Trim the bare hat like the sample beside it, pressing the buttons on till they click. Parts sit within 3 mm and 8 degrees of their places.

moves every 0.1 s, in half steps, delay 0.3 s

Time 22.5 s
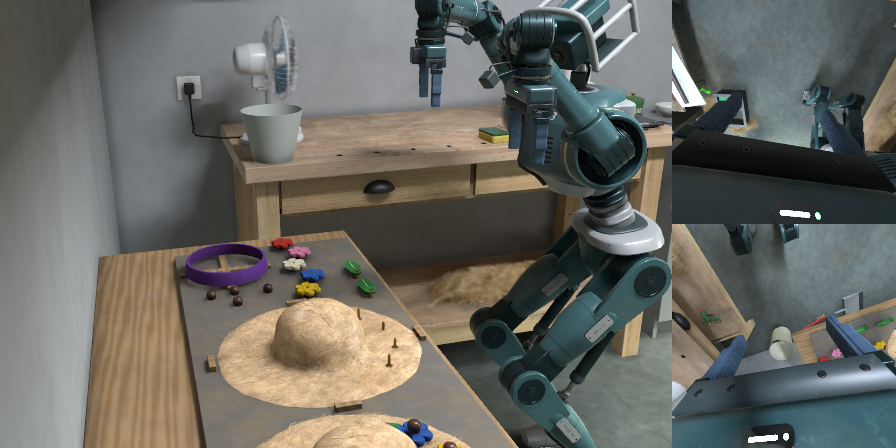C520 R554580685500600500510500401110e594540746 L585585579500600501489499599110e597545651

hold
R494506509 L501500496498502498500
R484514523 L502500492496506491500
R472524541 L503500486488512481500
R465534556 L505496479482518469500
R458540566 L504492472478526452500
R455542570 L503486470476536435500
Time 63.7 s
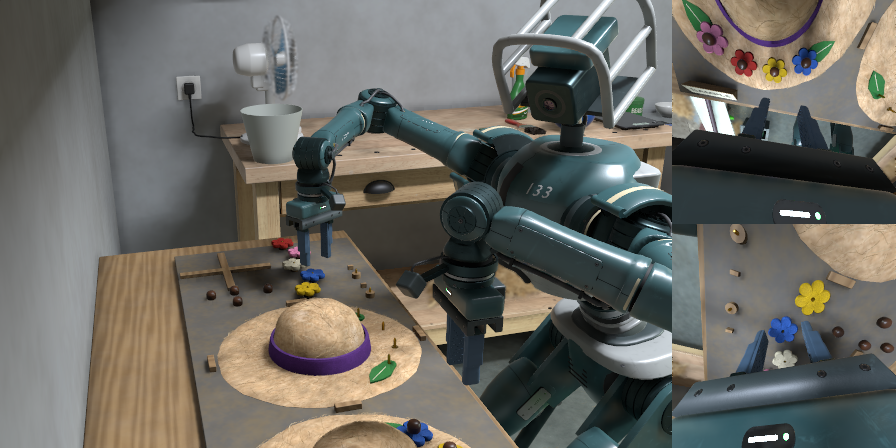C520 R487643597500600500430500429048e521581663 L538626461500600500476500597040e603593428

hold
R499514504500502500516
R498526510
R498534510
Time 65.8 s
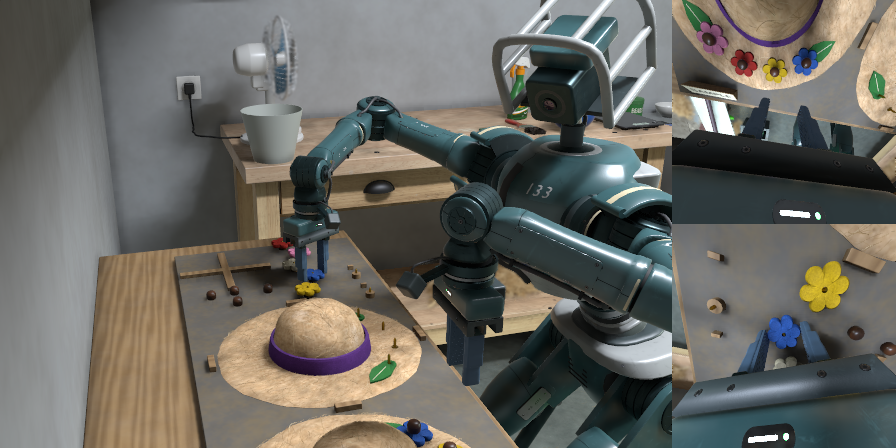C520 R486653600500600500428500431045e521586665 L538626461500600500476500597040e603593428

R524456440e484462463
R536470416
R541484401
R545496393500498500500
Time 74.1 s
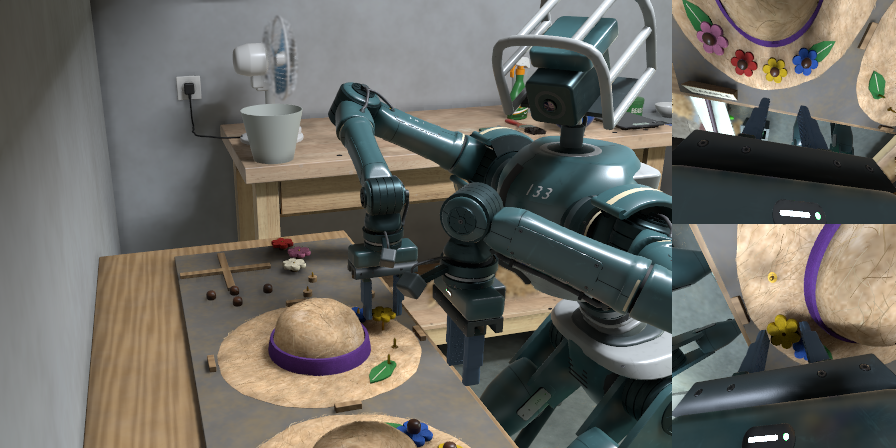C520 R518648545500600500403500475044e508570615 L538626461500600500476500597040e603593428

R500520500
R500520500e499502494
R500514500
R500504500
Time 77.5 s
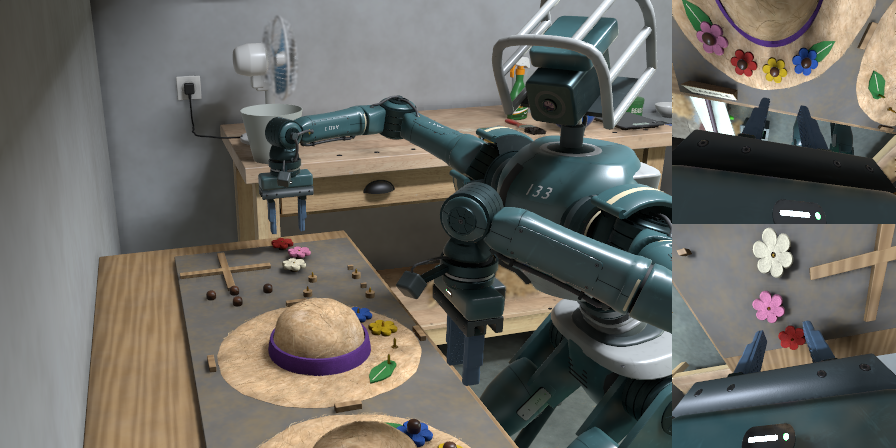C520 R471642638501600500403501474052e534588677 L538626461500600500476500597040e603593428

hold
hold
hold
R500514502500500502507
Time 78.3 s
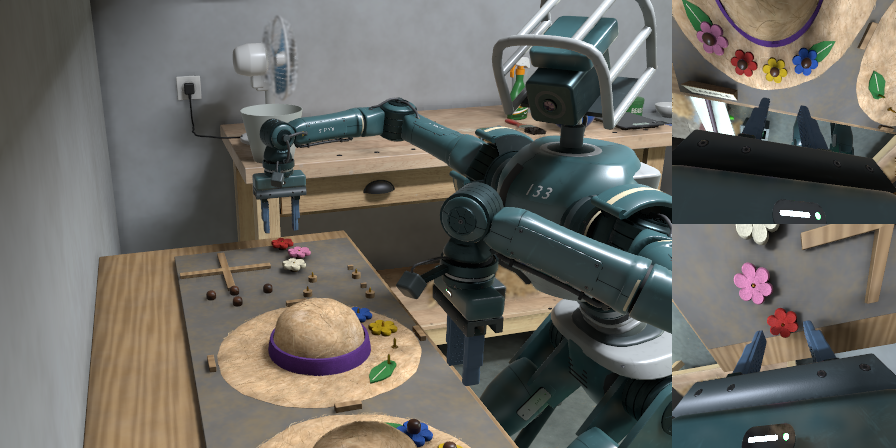C520 R468645645500600500403500474058e534589678 L538626461500600500476500597040e603593428

R500524500
R500516500
hold
hold
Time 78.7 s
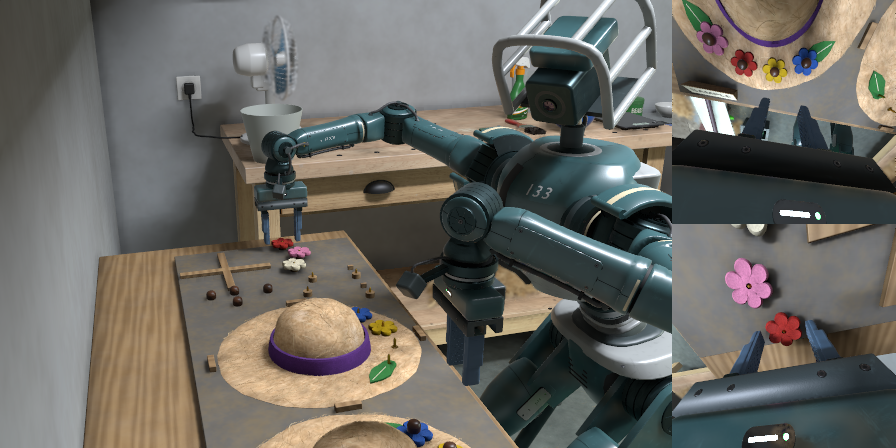C520 R468652645500600500403500474059e535591679 L538626461500600500476500597040e603593428

hold
R500500500500502500484
hold
hold
hold
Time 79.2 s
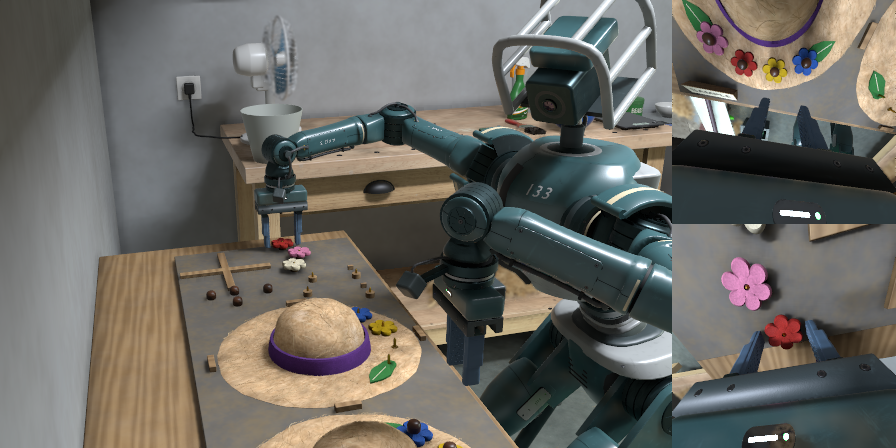C520 R468653645500600500403500474059e535592679 L538626461500600500476500597040e603593428

R500490500
R500474500
R507458487
R519450463
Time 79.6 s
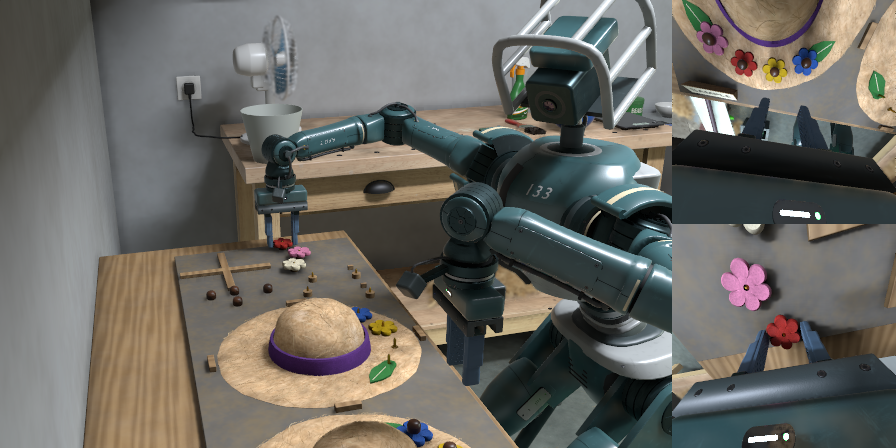C520 R468653645500600500403500475045e535592679 L538626461500600500476500597040e603593428

R531454435e495478493
R543468411e491474488
R552482399
R553488395
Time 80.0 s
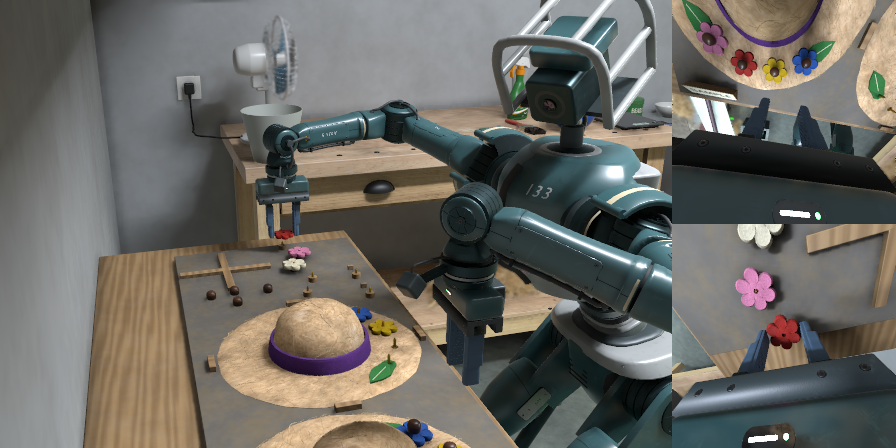C520 R470646642500600500403500475044e535590679 L538626461500600500476500597040e603593428

R553488395
R553490395
R553494395e465464455
R553496395
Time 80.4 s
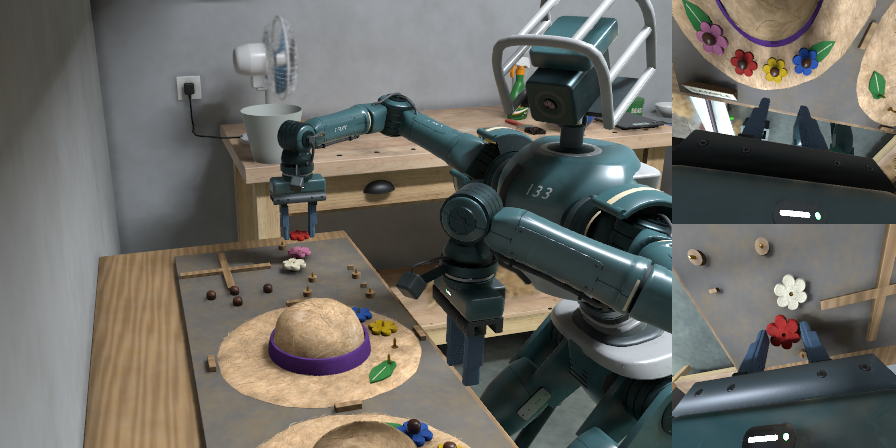C520 R480640621499600500403499475044e532586675 L538626461500600500476500597040e603593428

R553498395
R553500393
R553504395e459466421
R553506395e462466413
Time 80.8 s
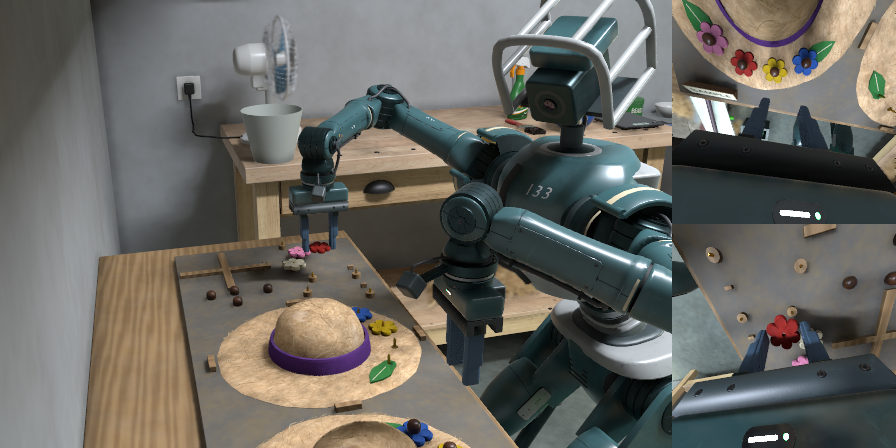C520 R492639596499600500403499475044e522577662 L538626461500600500476500597040e603593428

R553508395e464472406
R553510395e469478401
R551512395e473484393
R549514394e480488391
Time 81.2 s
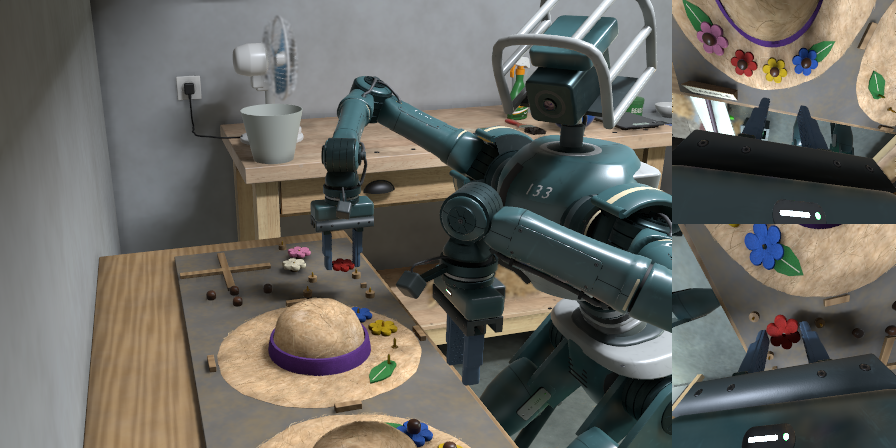C520 R504639574499600501403499475044e514570644 L538626461500600500476500597040e603593428

R544516397e486494392
R539518402e493502398
R530516421e499502416
R521512443
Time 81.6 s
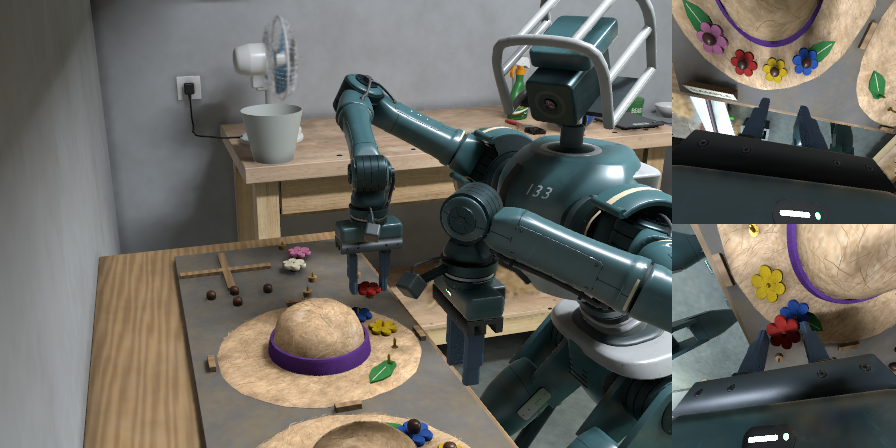C520 R513642554499600501403499475044e510568626 L538626461500600500476500597040e603593428

R510506467
R503502486
hold
hold
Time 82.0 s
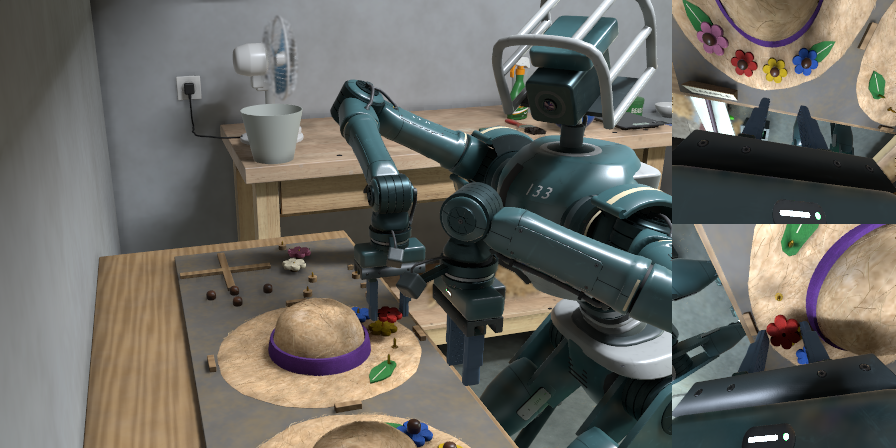C520 R520645537499600500403499475044e509568608 L538626461500600500476500597040e603593428

hold
hold
R502506484
R505512470
R506516466
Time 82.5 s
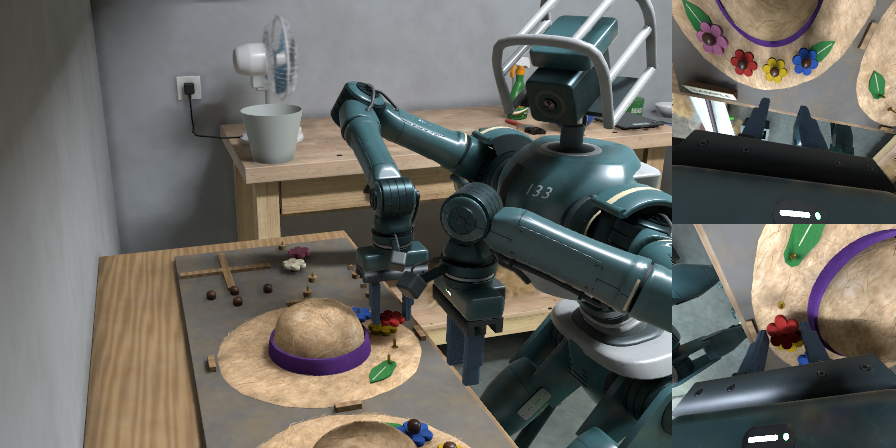C520 R520645536499600500403499475044e509568606 L538626461500600500476500597040e603593428

R505516477
R503516488
R501516494
R498518498
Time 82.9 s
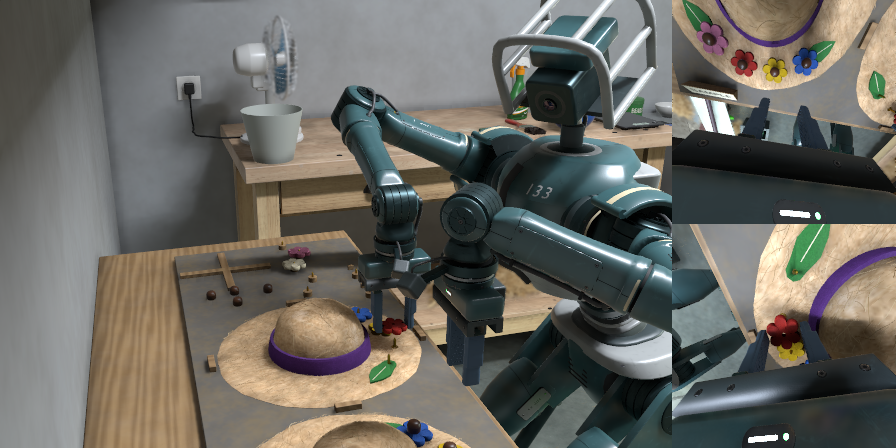C520 R521647531499600500403499475044e510570601 L538626461500600500476500597040e603593428

R500518500
R500520500
R500520500
hold
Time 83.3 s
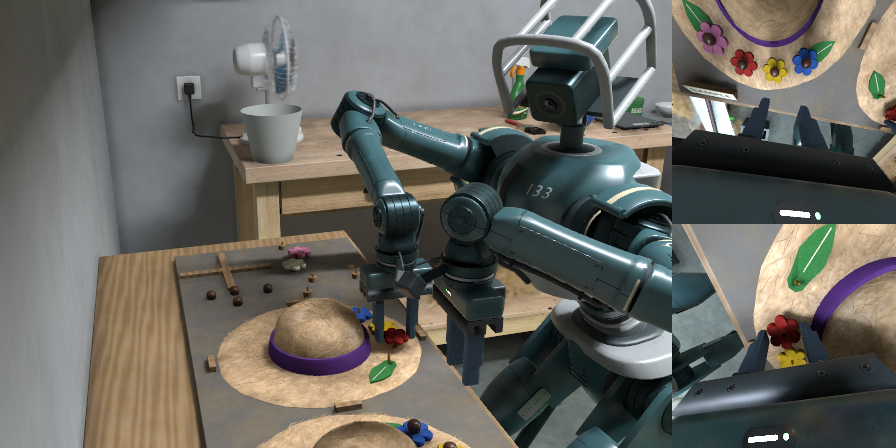C520 R521651529499600500403499475044e509572599 L538626461500600500476500597040e603593428

R500504500
hold
hold
R500502500500500500508
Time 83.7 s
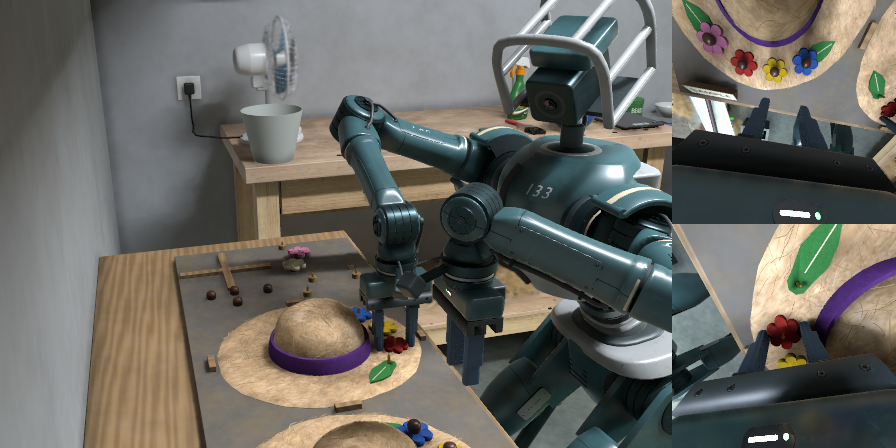C520 R521654529499600500403499475044e509573598 L538626461500600500476500597040e603593428

hold
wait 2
R502492502
R502474502
R499454512
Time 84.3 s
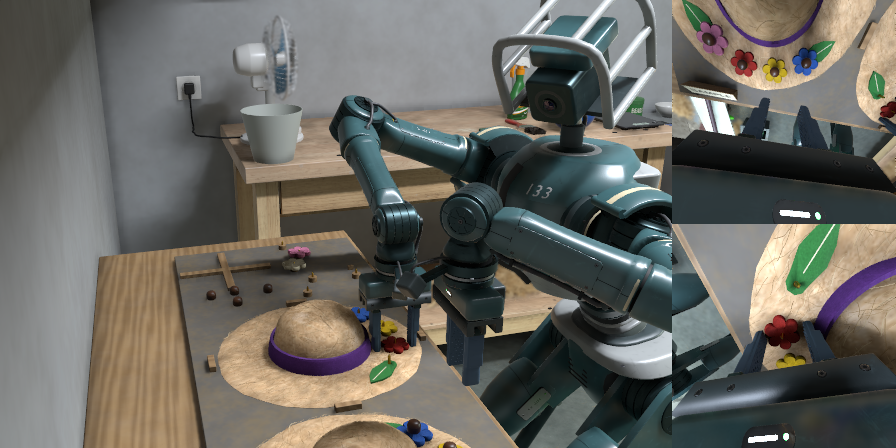C520 R521654529499600500403499475052e509573598 L538626461500600500476500597040e603593428

R496442534
R490446563
R481462594e504478601
R469476610e506488616
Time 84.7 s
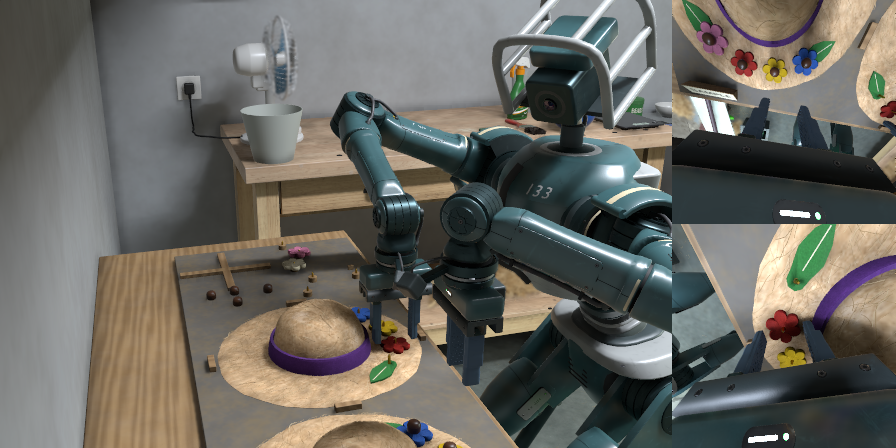C520 R521649530499600500403499475052e509571600 L538626461500600500476500597040e603593428

R458482611e510500619
R450484610e515510616
R446488609e523516614
R444492610
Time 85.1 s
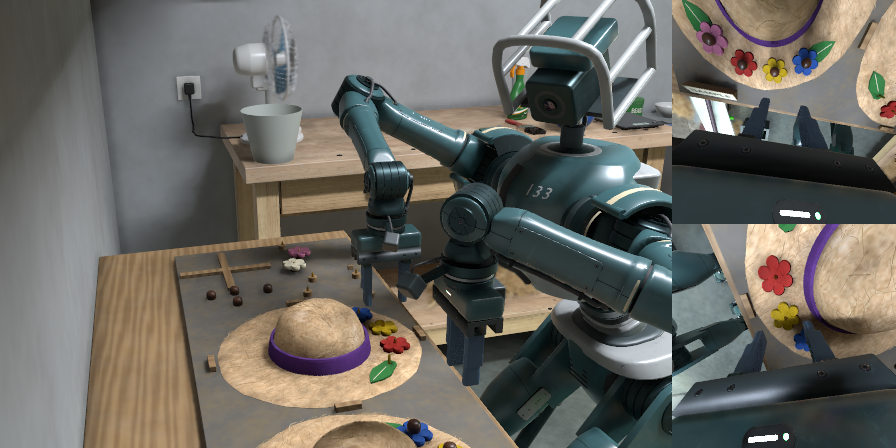C520 R517640548499600499403499475052e510566620 L538626461500600500476500597040e603593428

R446494609
R446498609
R446500609e542532585
R444504610e544532576
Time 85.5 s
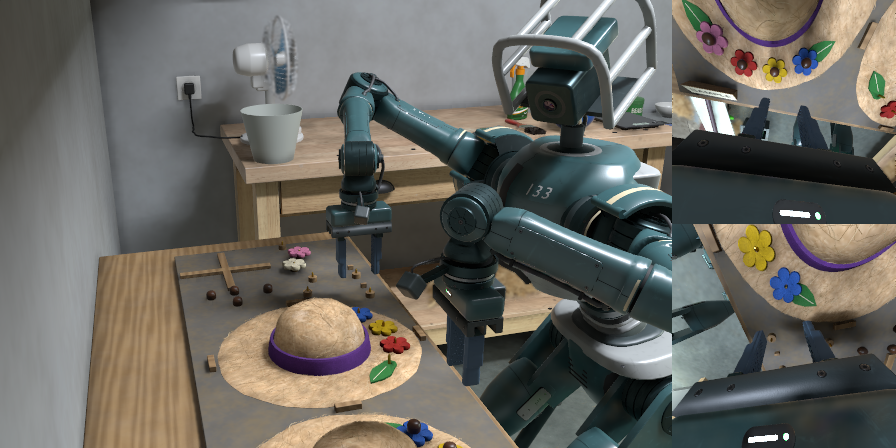C520 R507638571500600499403499475052e515570645 L539626461500600500476500597040e603593428

R445506608e543536565
R445510608e540538556
R445512608e538536548
R447516605e534530539
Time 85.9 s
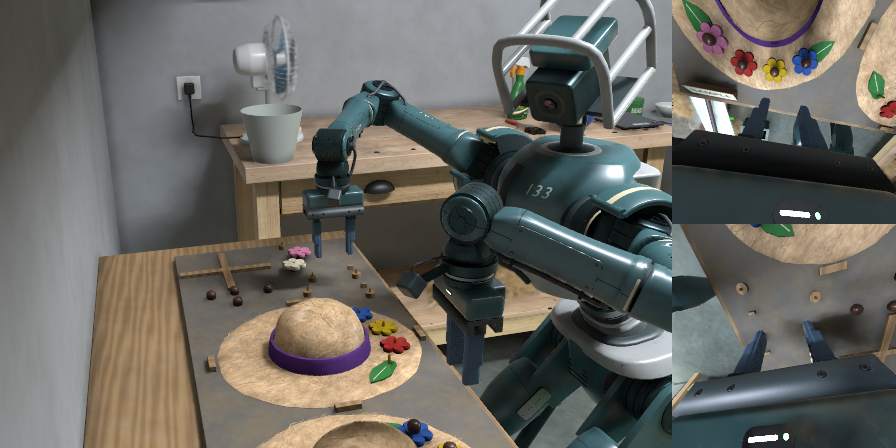C520 R495638594500600499403500475052e523577664 L538626461500600500476500597040e603593428

R451518598
R461514581
R472512559
R482506533
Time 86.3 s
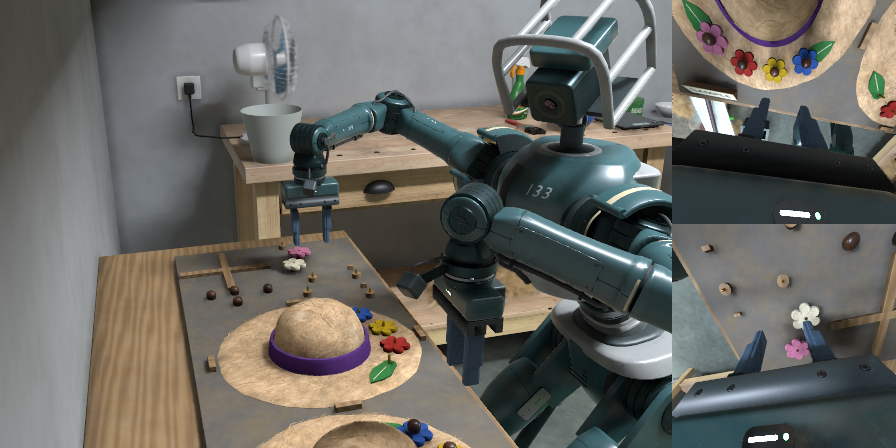C520 R484641617500600499403500475052e532585675 L538626461500600500476500597040e603593428

R493502513
hold
hold
hold
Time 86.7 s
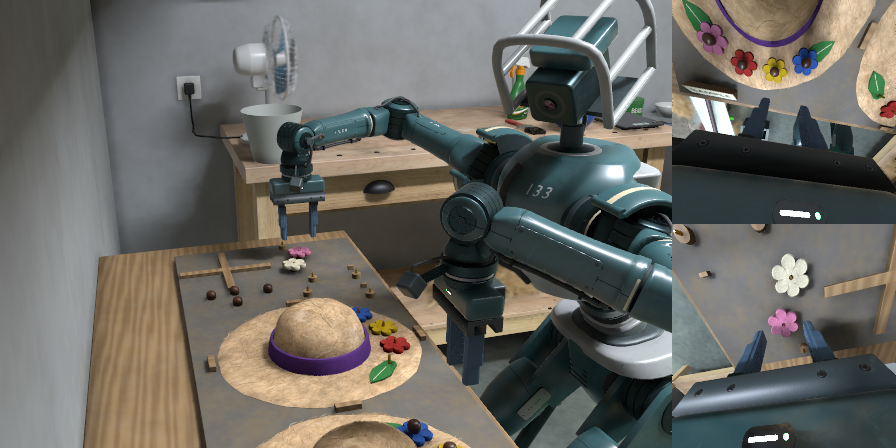C520 R478643630500600499403500475052e535589678 L538626461500600500476500597040e603593428

R502514500500500500507
R504530501
R503536503
R502532500
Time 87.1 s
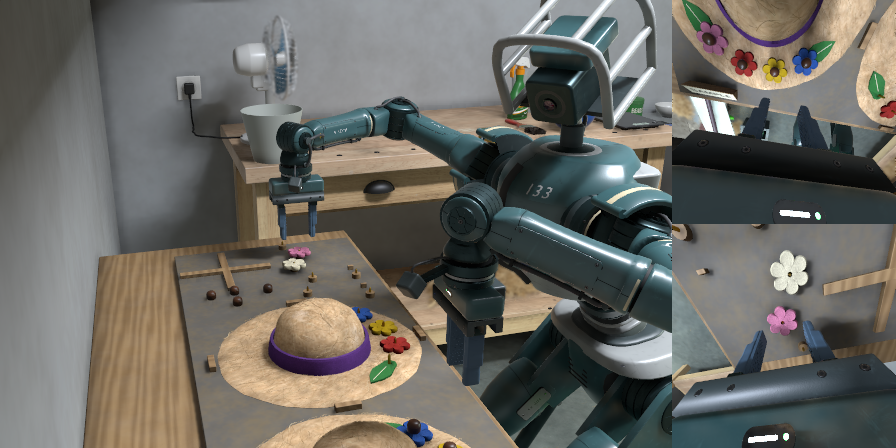C520 R477643631500600500403500475052e535589678 L538626461500600500476500597040e603593428

R500528500
R500524500
R500516500
R500506500
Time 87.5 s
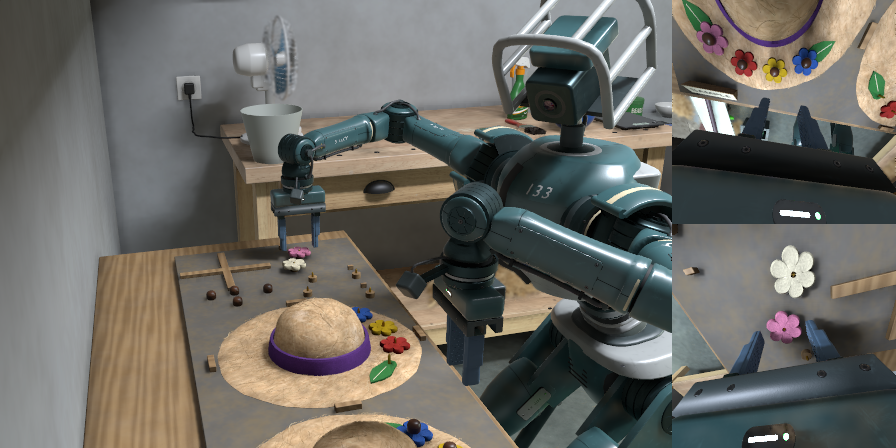C520 R478650631500600500403500475059e535591679 L538626461500600500476500597040e603593428

hold
hold
R500498500500500500483
hold
hold
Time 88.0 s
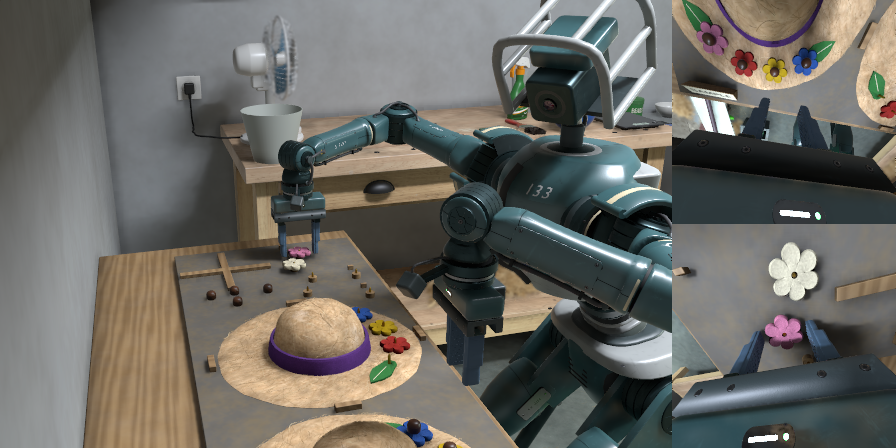C520 R478653631500600500403500475059e535592679 L538626461500600500476500597040e603593428

hold
hold
hold
R500492500
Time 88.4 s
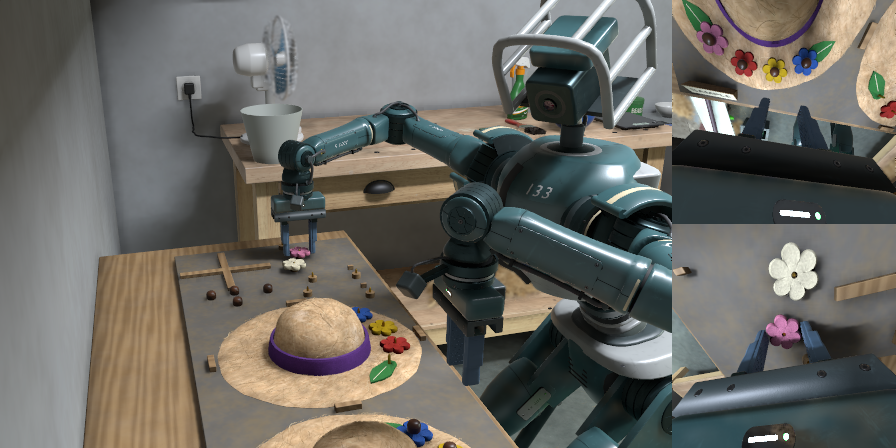C520 R478653631500600500403500475045e535592679 L538626461500600500476500597040e603593428

R500474498
R507458485500504500500
R519452463500510500500
R531458435500516500500e484472482
R543468411500520500500e474464471
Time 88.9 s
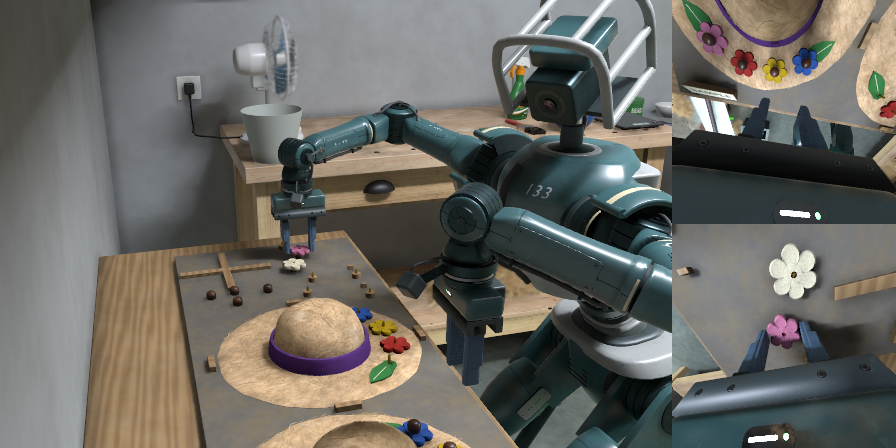C520 R478650631500600500403500475044e535591679 L538626461500600500476500597040e603593428

R550480399500524500500e467462464
R551486395500528500500
R551488395500530498500
R551490393498532498500
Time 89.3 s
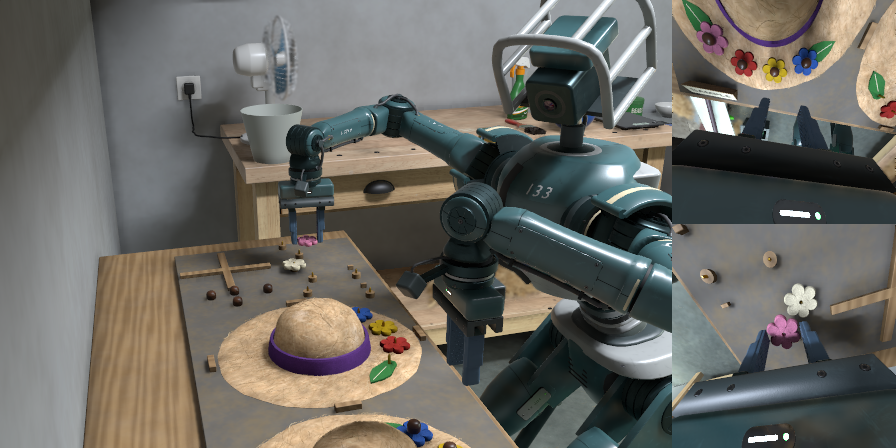C520 R484642618500600500401500486044e532586676 L538626461500600500476500597040e603593428

R553492393498532500500e459456429
R553496393498534500500e461454419
R551498395500536500500e463458412
R551500393498536500500e466462404
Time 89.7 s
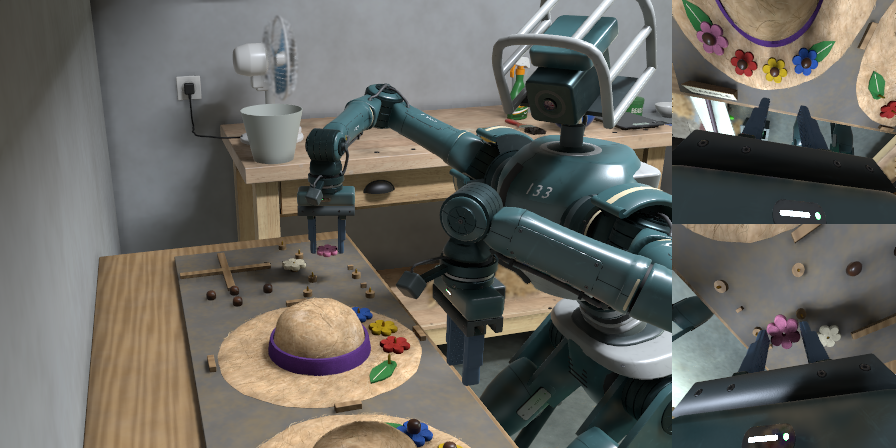C520 R495639596500600501400500507044e523578664 L538626461500600500476500597040e603593428

R551502393498534500500
R551504393498534500500
R551508393500534500500
R549510394500532500500
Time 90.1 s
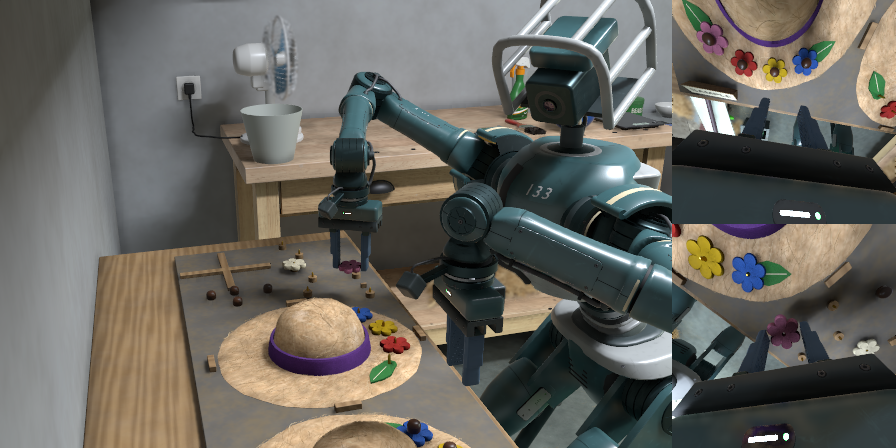C520 R506638573500600501405500532044e516569646 L538626461500600500476500597040e603593428

R545512391498530500500e500484383
R537514390498528502500
R527514391498524502500
R513516396498520500500
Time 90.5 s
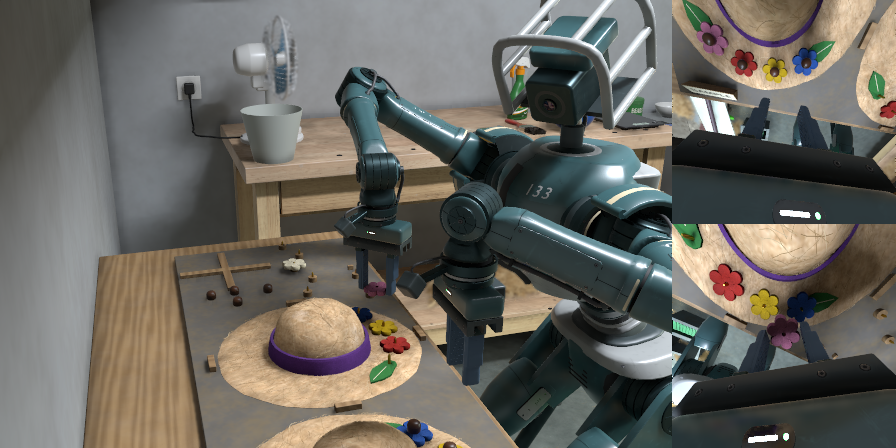C520 R517640551500600501415499553044e512564621 L538626461500600500476500597040e603593428

R503516415498516500500
R497512440500510500500
R495506466
R497502487498502500500
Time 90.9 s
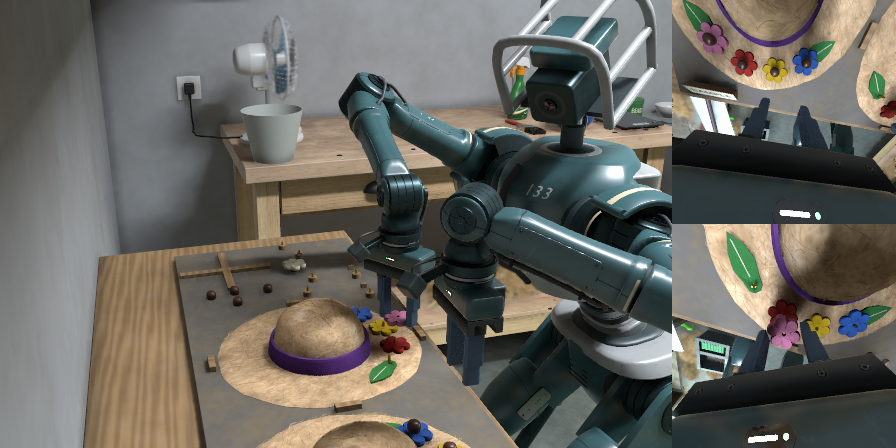C520 R523643528500600501426499568044e514564598 L539626461500600500476500597040e603593428

R498500498
hold
hold
R485506484
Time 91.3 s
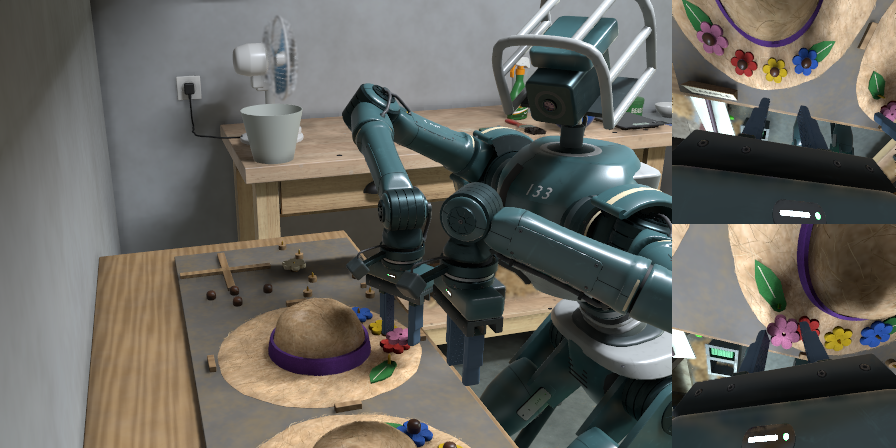C520 R523645519500600501430500571044e515567589 L538626461500600500476500597040e603593428

R474512471
R477518474
R487520487500500502500
R493520494
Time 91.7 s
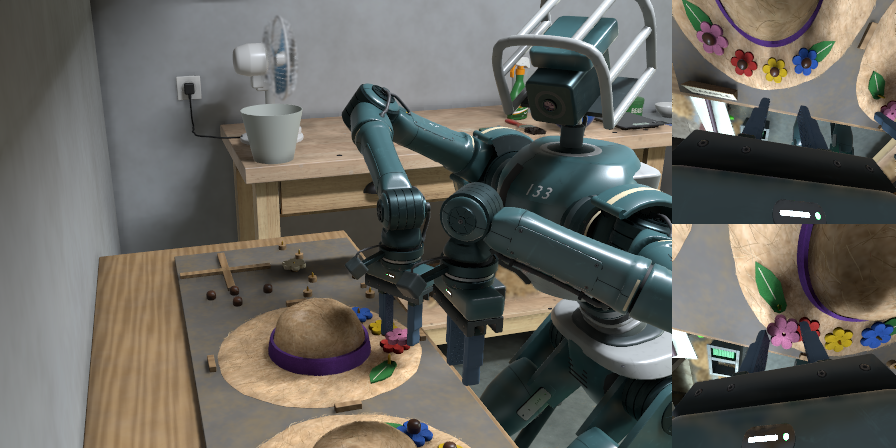C520 R522645518500600500430500571044e515567589 L539626461500600500476500597040e603593428

R498520498
R500524500
R500526500
R500516500
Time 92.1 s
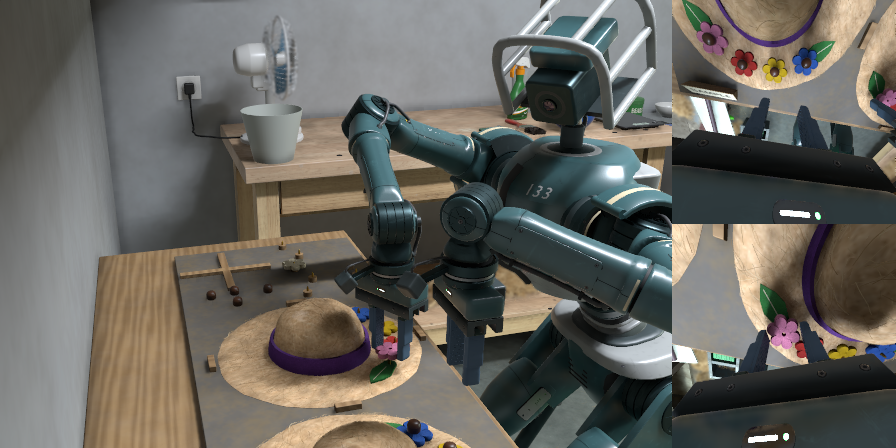C520 R518649514499600500430500571044e514571585 L538626461500600500476500597040e603593428

hold
hold
hold
R500500498500500500508
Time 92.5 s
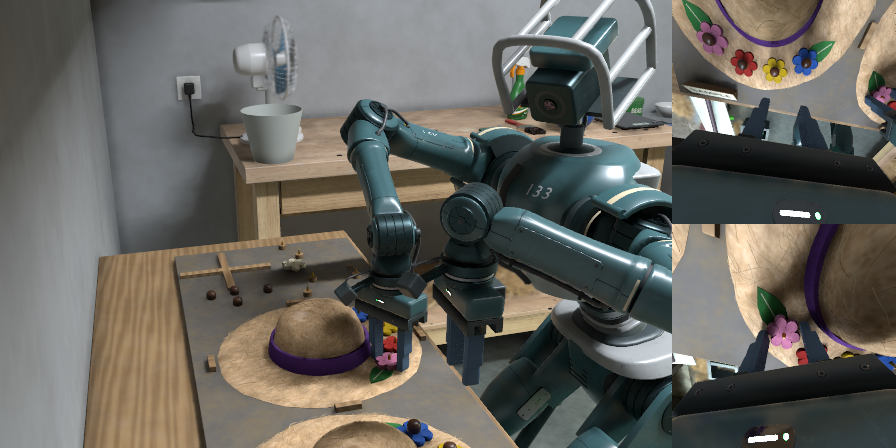C520 R518653514499600500430499571045e514573584 L538626461500600500476500597040e603593428

hold
hold
hold
R500498502
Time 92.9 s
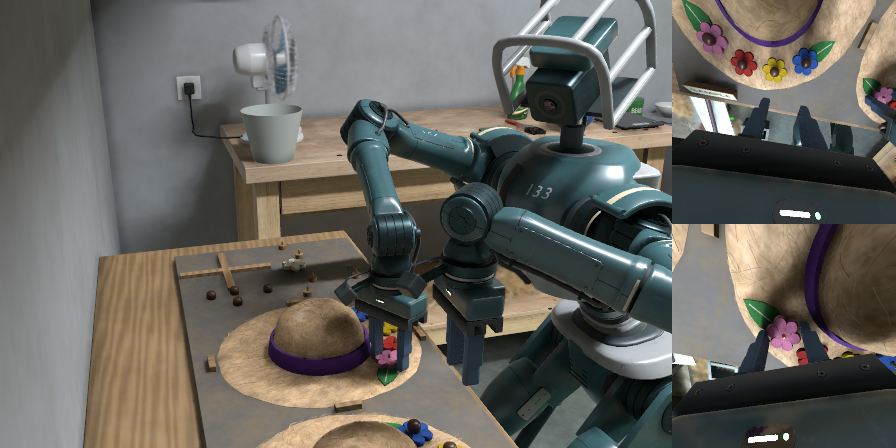C520 R518653514499600500430500571047e514573584 L538626461500600500476500597040e603593428

R500482502
R501464504
R509452523
R518450547
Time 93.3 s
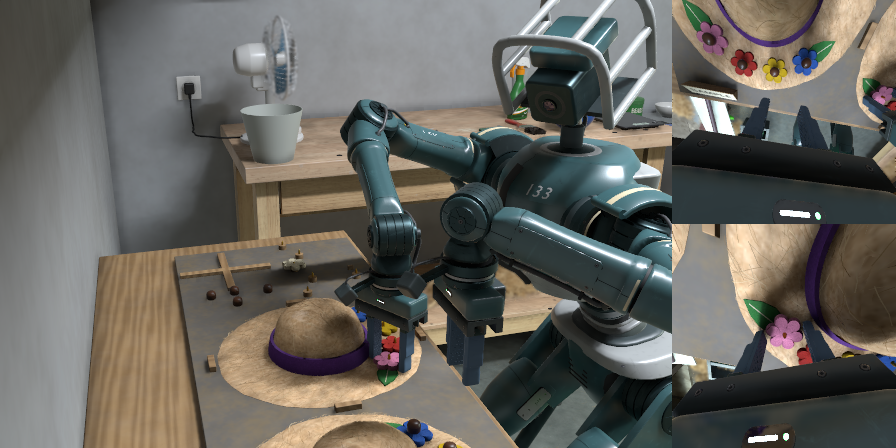C520 R518653514499600500430500571052e514573584 L538626461500600500476500597040e603593428

R521460577e500454572
R519474599e498458590
R501482611e495472603
R481486611e494486609
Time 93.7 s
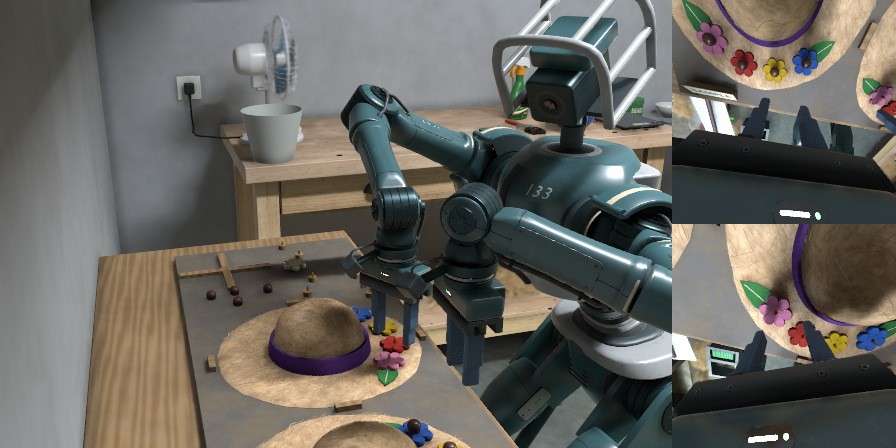C520 R521643521499600500430500571052e514567590 L538626461500600500476500597040e603593428

R456490603e494500607
R437492594502498498500e498510600
R420496582
R409498567
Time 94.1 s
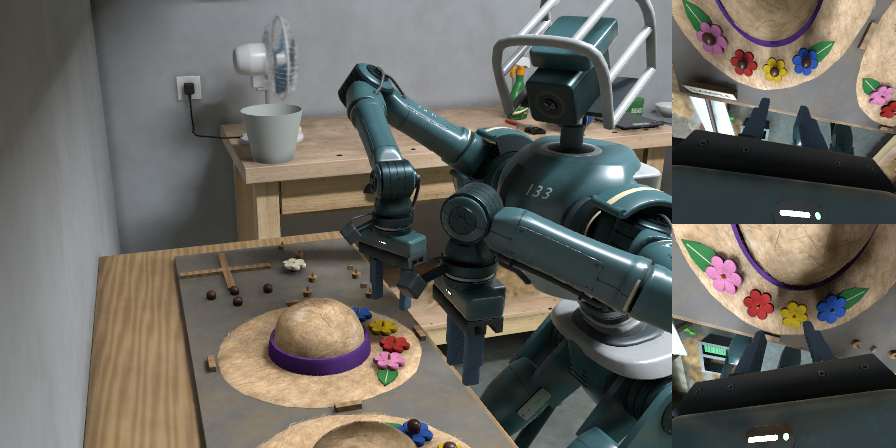C520 R520639544499600499430500571052e513560611 L538626461500600500476500597040e603593428

R401502555
R395506548
R394508543
R394510542500498500500
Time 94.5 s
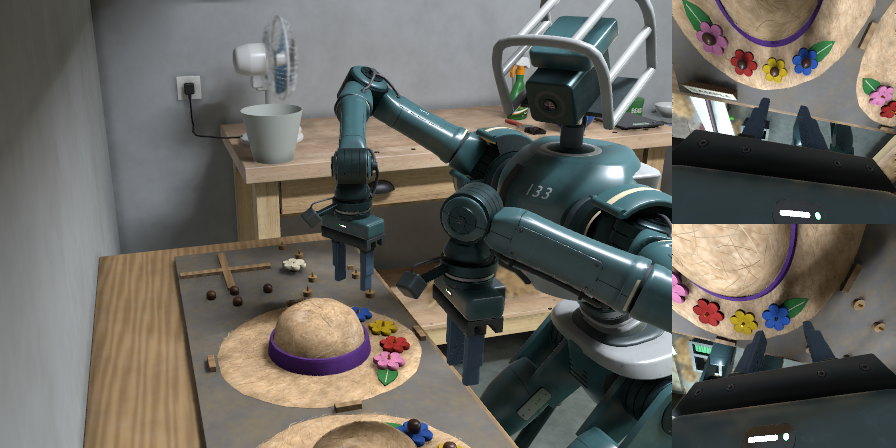C520 R502638560500600500429500571052e513564630 L538626461500600500476500597040e603593428

R393514539e489524504
R395518538e487524493
R402518535e486526489
R415518532e487526487
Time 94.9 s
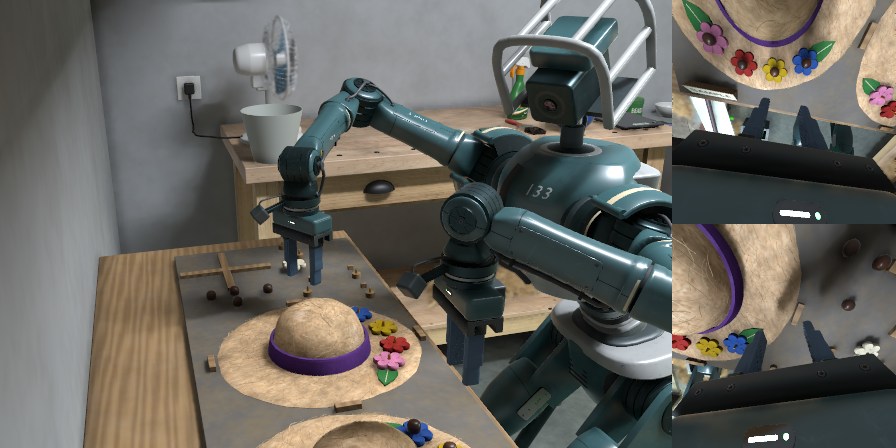C520 R480640569501600500429501570052e511571636 L538626461500600500476500597040e603593428

R435514524
R456510515500500502500
R478504507
hold
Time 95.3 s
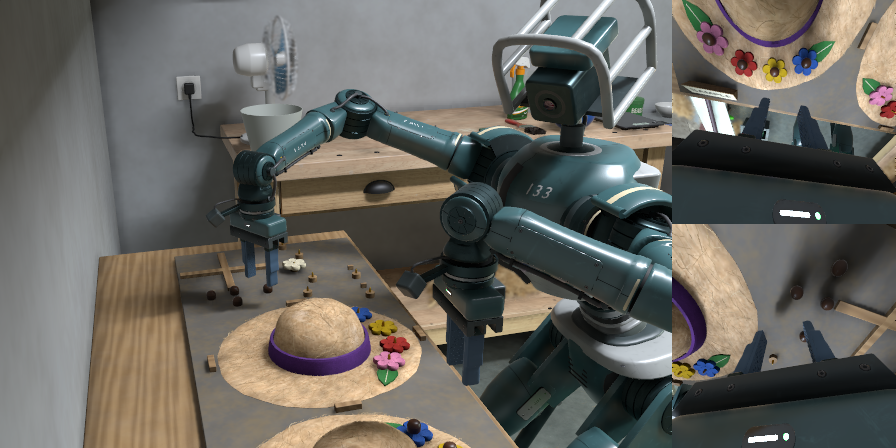C520 R460644577501600500429501570052e508576634 L538626461500600500476500597040e603593428

hold
R500500498
hold
hold
R484510488500500500479
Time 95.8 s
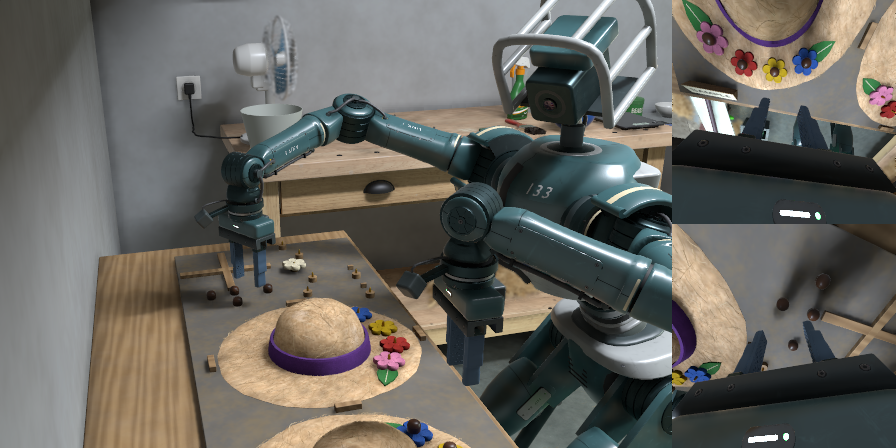C520 R456645578500600500429500570052e507578632 L538626461500600500476500597040e603593428

R470520477
R472530477
R482534488
R493534496
R498532500
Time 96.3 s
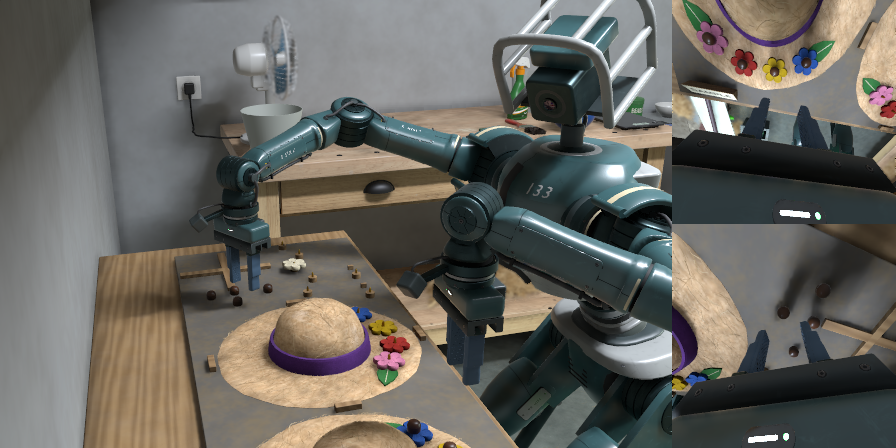C520 R453647576500600500429500570041e505580628 L539626461500600500476500597040e603593428

R500520500
hold
R500500500
hold
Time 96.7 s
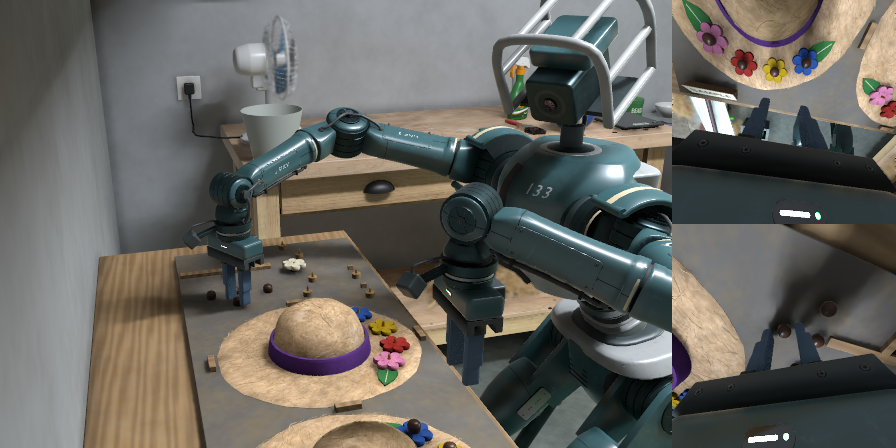C520 R451654574500600500429500570031e504585625 L538626461500600500476500597040e603593428

R500498500500500500478
hold
R500500500
hold
hold
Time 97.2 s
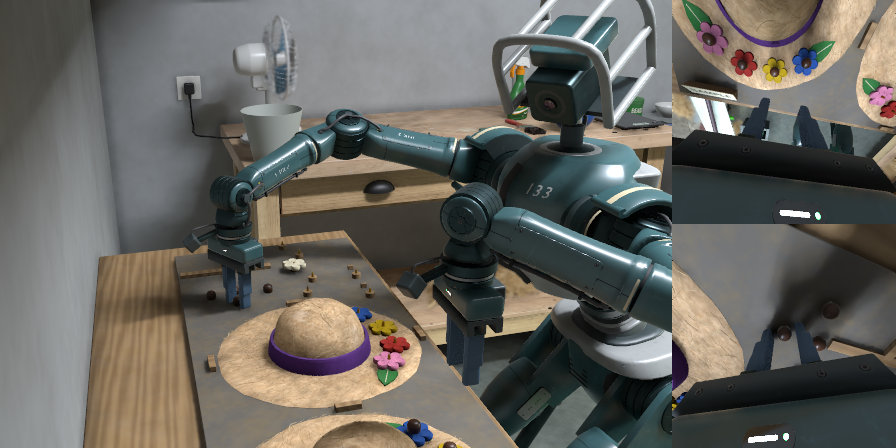C520 R451655574500600500429500570027e503585625 L538626461500600500476500597040e603593428

hold
R500498500
R500484500
R500468500
R509450498
R522442495
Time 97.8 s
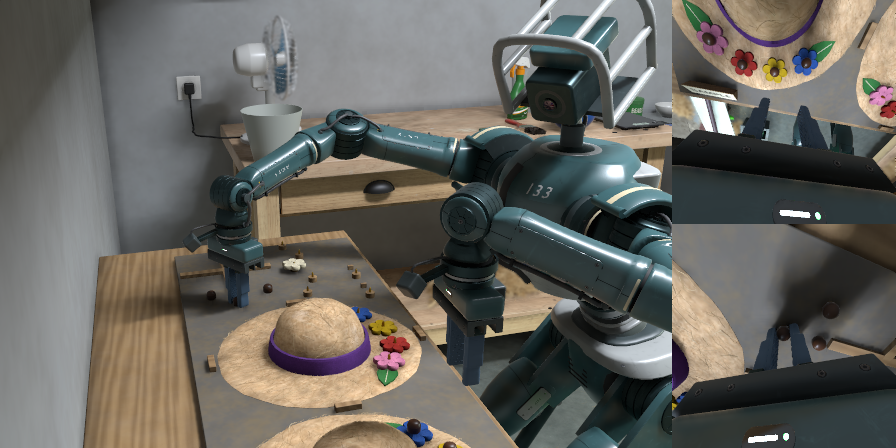C520 R451655574500600500429500570018e504584625 L538626461500600500476500597040e603593428

R553450485
R583464478e520456527
R602478474
R607484473
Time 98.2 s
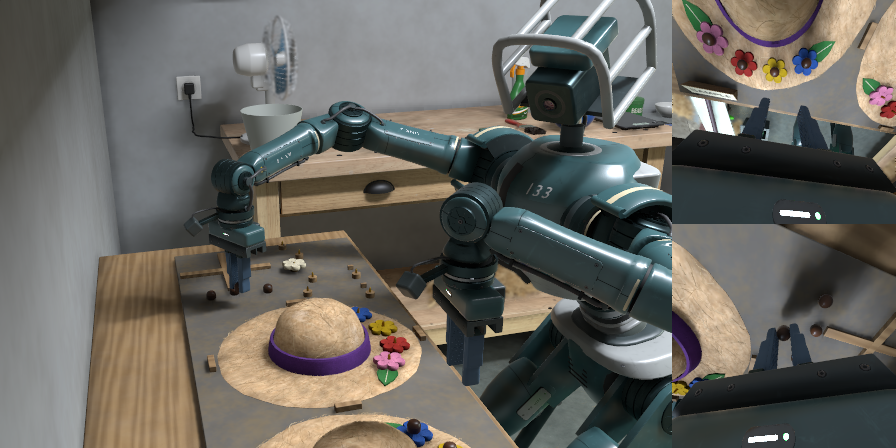C520 R453646574500600500429500570018e505580627 L538626461500600500476500597040e603593428

R607492473
R607498471
R607506471
R607512471e509476490
